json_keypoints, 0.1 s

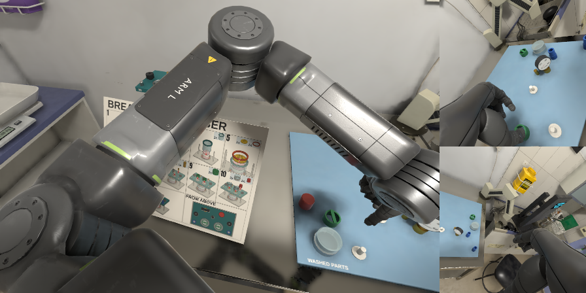R 365 -388 483, 0 0 -100, 100 0 0, 96, tips 15 -12 123, 21 106 124, 4 106 125, -13 107 122, -28 104 102. L 430 -54 137, 0 1 -100, -100 4 1, 21, tips 15 -22 124, 15 -71 125, 6 -43 74, -10 -40 66, -22 -39 60. Base. Head 41 45. Camera 53 51 550, 53 47 -71, 66 -75 0
{"right": {"points": [365.4, -388.5, 603.0, 307.4, -388.3, 483.1, 423.4, -388.3, 483.0], "thumb": [15.0, -12.1, 123.1], "index": [21.1, 105.7, 124.2], "middle": [4.0, 106.3, 125.3], "ring": [-12.5, 106.7, 121.6], "little": [-28.1, 104.4, 102.2]}, "left": {"points": [430.3, -55.1, 257.1, 409.3, -53.4, 137.2, 450.0, -55.2, 137.0], "thumb": [15.4, -21.7, 124.5], "index": [15.4, -71.4, 125.1], "middle": [6.2, -43.5, 74.0], "ring": [-9.8, -40.3, 66.0], "little": [-21.6, -39.2, 59.7]}, "base": [0.0, 0.0, 0.000], "head": [0.720, 0.787]}

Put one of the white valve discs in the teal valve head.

{"right": {"points": [365.4, -388.6, 602.6, 307.4, -388.5, 482.6, 423.4, -388.5, 482.7], "thumb": [14.9, -12.0, 123.1]}, "left": {"points": [412.2, -78.9, 231.1, 391.7, -77.8, 111.1, 432.5, -79.6, 111.1], "thumb": [15.5, -21.4, 124.5], "index": [15.2, -71.6, 125.1], "ring": [-9.9, -40.3, 66.1], "little": [-21.4, -39.2, 59.8]}, "base": [0.1, 0.0, -0.001]}
